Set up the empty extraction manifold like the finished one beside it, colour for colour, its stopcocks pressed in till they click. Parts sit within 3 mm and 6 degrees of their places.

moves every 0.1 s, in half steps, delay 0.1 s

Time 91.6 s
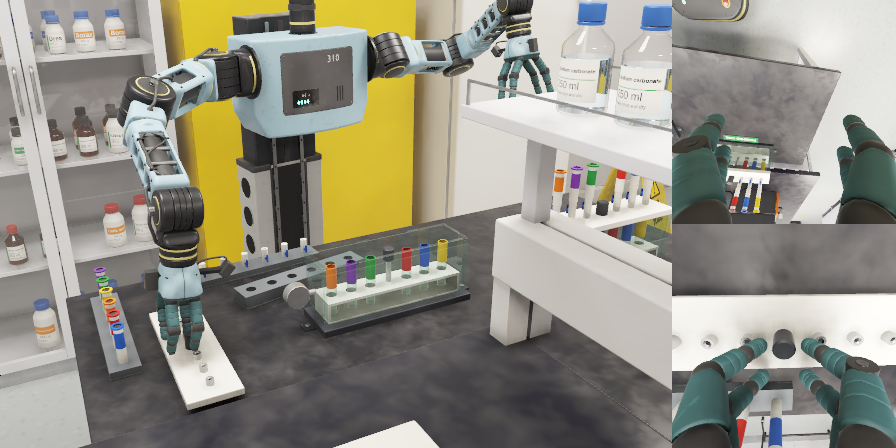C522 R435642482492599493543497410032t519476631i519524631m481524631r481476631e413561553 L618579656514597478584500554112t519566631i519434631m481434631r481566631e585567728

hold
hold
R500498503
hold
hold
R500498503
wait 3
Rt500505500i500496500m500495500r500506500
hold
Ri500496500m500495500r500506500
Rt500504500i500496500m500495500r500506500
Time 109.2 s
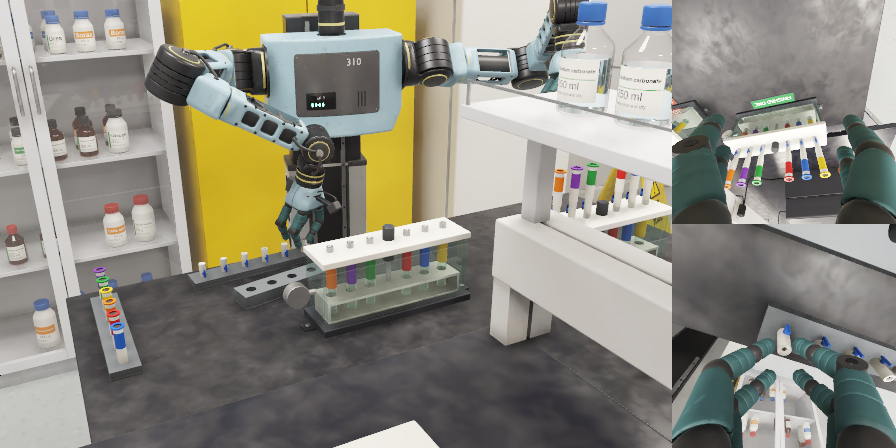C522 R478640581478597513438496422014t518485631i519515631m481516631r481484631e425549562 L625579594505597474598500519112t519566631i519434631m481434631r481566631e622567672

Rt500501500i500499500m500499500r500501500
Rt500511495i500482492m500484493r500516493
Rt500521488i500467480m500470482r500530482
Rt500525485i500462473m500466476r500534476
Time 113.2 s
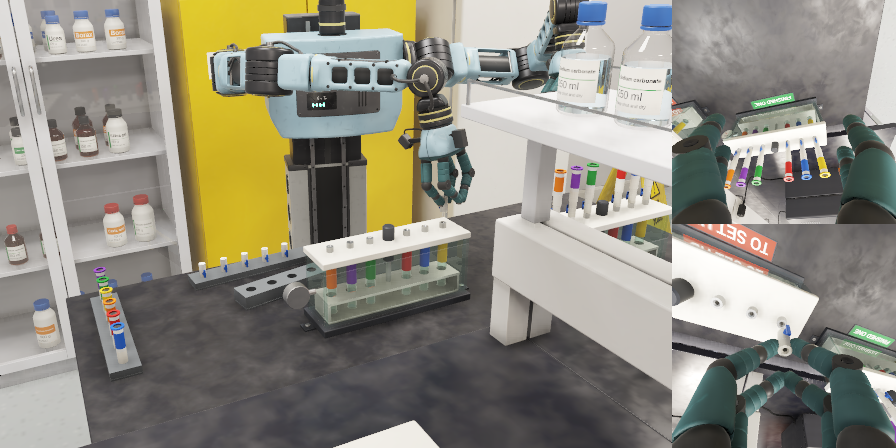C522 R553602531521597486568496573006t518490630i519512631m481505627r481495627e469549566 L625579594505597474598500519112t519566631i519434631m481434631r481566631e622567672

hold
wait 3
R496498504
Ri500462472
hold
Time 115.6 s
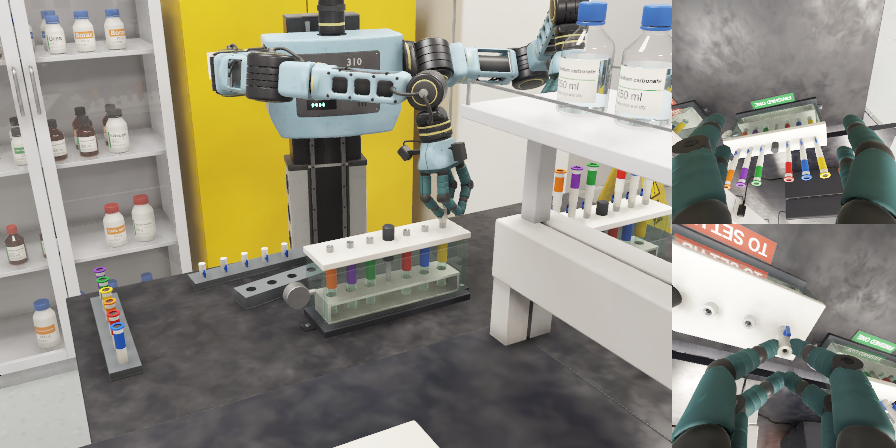C522 R552608531520597488568495573005t518490629i519511630m481505627r481495627e469551566 L625580593505597475598500519112t519566631i519434631m481434631r481566631e622567672

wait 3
Rt500514494i500477488m500483490r500517490
R497500503t501500500i500500501m500499500r500499500
Rt500498500i500502500m500502500r500498500
Rt500496500i500504500m500504500r500497500
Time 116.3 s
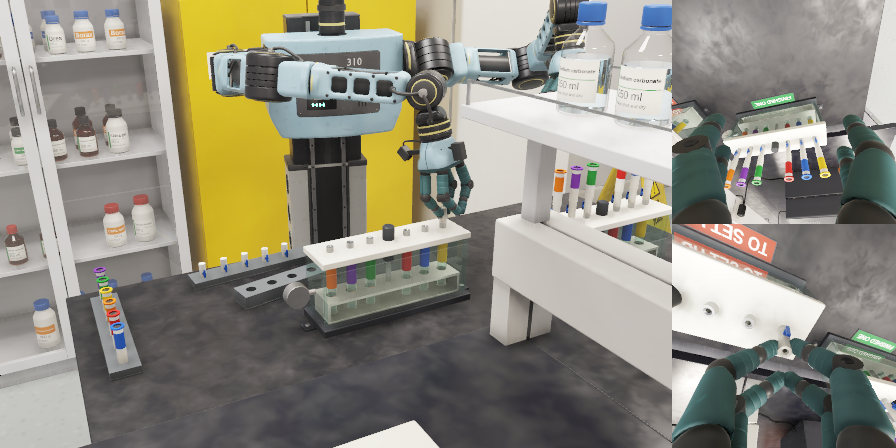C522 R552607531521597487568495573007t518489630i519512631m481506628r481495628e469551565 L625579594505597474598500519112t519566631i519434631m481434631r481566631e622567672

hold
hold
Ri500502500m500503501r500496501
Rt500498501m500506502r500493502
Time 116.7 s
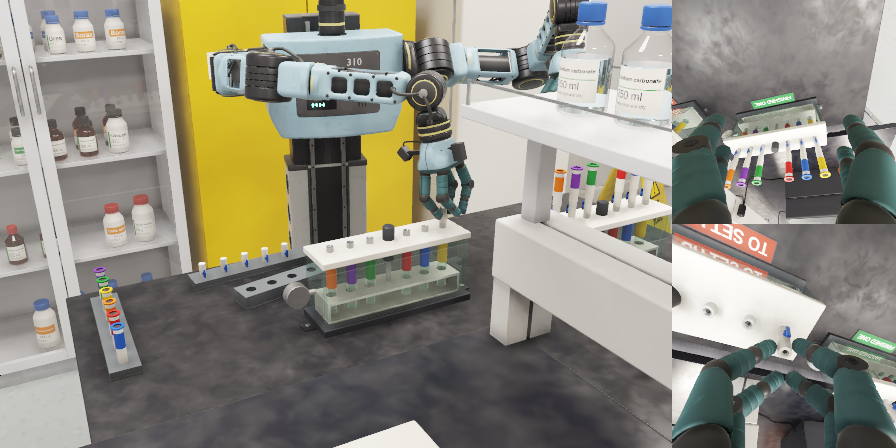C522 R552608531521597487568495573014t518485630i519516631m481509628r481492628e469551565 L625579594505597474598500519112t519566631i519434631m481434631r481566631e622567672

Ri500502500m500507503r500492503
Rt501497501m500506502r500493502
Rm500504502
Rm500503501r500497501
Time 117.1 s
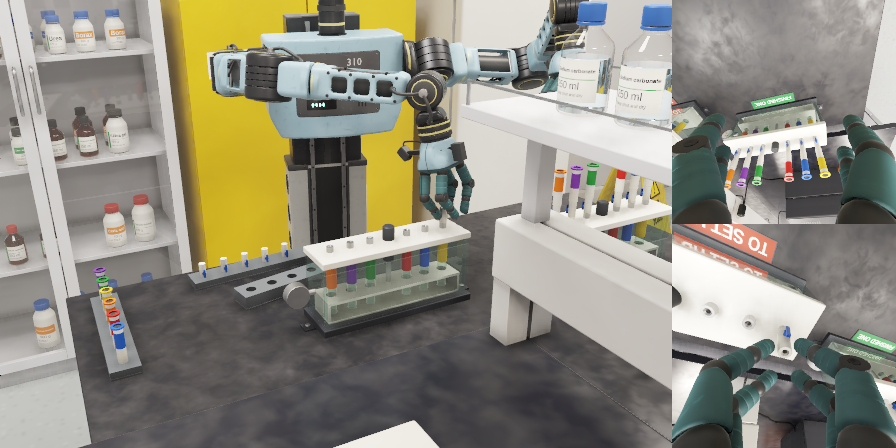C522 R552608531521597487568495573018t518483631i519518631m481516630r481484630e469551565 L625579594505597474598500519112t519566631i519434631m481434631r481566631e622567672

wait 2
R497480500
R496460501
R483446502500506500500
R464444505500518500500
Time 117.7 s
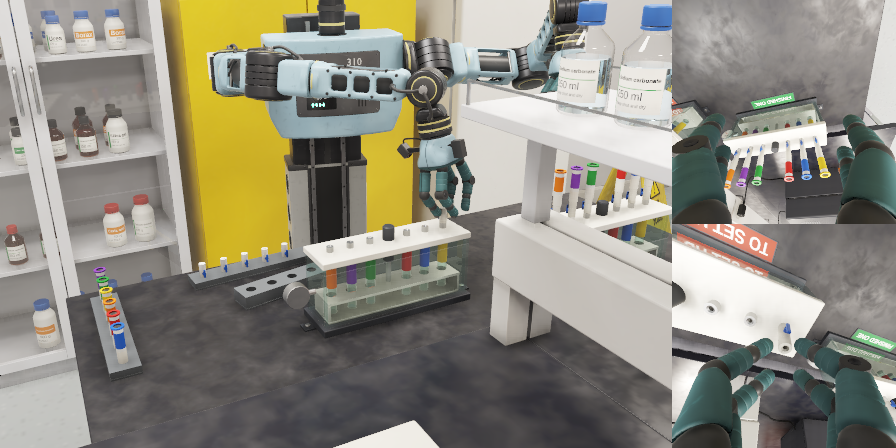C522 R552605531521597487568495573020t519482631i519518631m481518631r481482631e469550565 L625579594505597474598500519112t519566631i519434631m481434631r481566631e622567672

R430466509500538500500e433462485
R400496512501556499500e406466480
R380518514501570499500e395472482
R372528516501578499500e397478488
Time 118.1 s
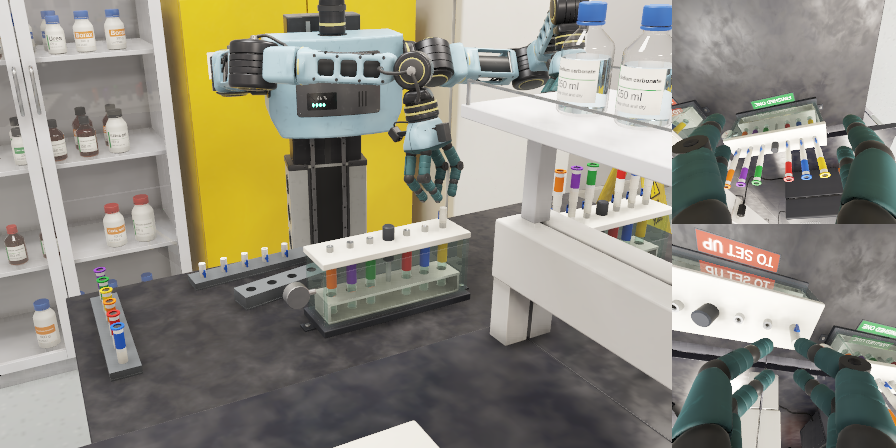C522 R544599532519597483579495561020t519482631i519518631m481518631r481482631e460544563 L625580594505597474598500519112t519566631i519434631m481434631r481566631e622567672

R373532518500580500500e405484494
R376532518501582501500e414486500
R380532516501582501500e425488503
R383532517501582501500
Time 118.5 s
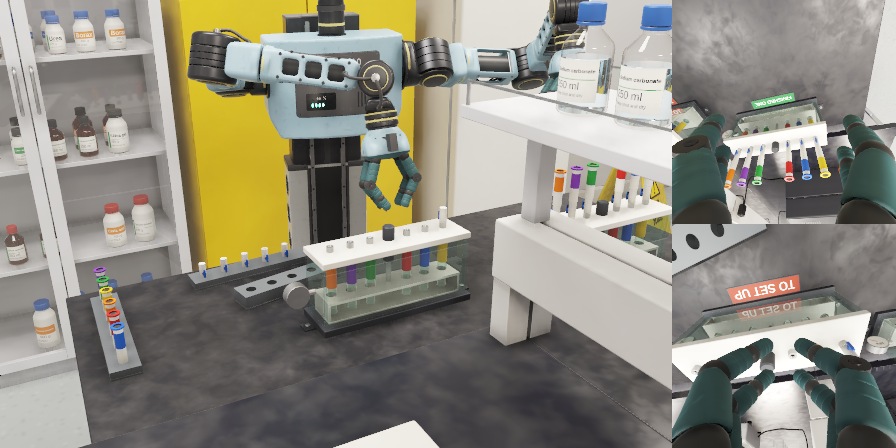C522 R523604533511597476598495521020t519482631i519518631m481518631r481482631e443541561 L625579594505597474598500519112t519566631i519434631m481434631r481566631e622567672

R384530518501582501500
R386530520501582501500
R387530521501582501500
R390528521501582501500e440500514
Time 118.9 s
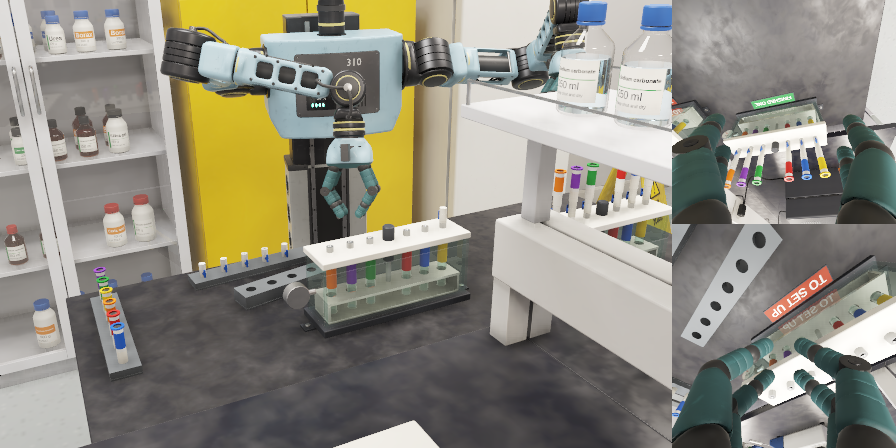C522 R505609536499597475597495476020t519482631i519518631m481518631r481482631e431540563 L625579594505597474598500519112t519566631i519434631m481434631r481566631e622567672

R391528523501582501500e441500515
R394528523501582501500e442502517
R394528523501580501500
R395530524501580501500
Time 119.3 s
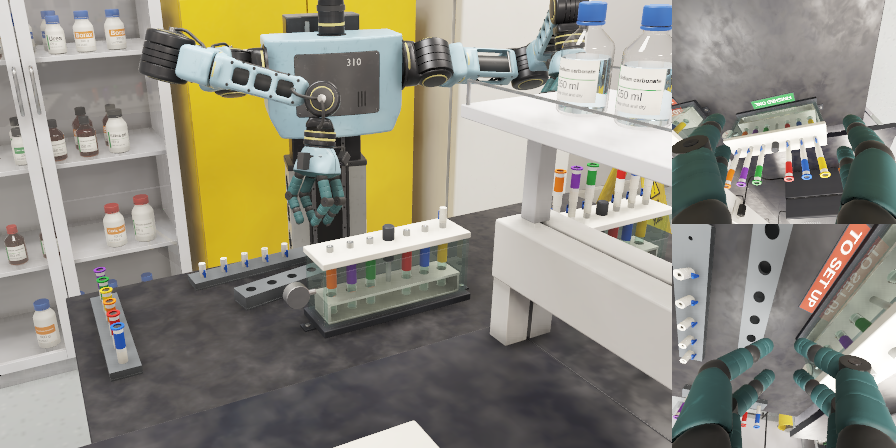C522 R487613539488597478576495435020t519482631i519518631m481518631r481482631e421540565 L625579594505597474598500519112t519566631i519434631m481434631r481566631e622567672

R394528526501580501500
R395528527501582501500
R395528527501582501500e439518531
R397530526501580501500e436516536
